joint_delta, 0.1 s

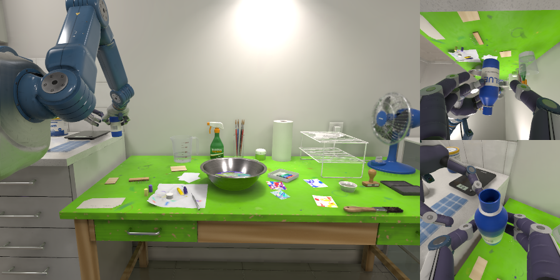R joints 146 -6 110 -58 32 126, 666 -95 264, 68 45 -58, 57 -82 4, 40, tips 0 -27 145, 12 30 147, -12 30 146. L joints 118 -7 52 -120 75 -21, 676 -28 269, -6 -81 -59, 100 -7 0, 70, tips 0 44 145, 12 -43 147, -12 -43 147. Torso joints 702. Camera -501 -579 419, 98 3 -20, 3 -100 0

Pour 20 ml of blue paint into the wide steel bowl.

R500508506516500478485t500533484i500471489m500471490 L501500501500500500500i500500500m500500500
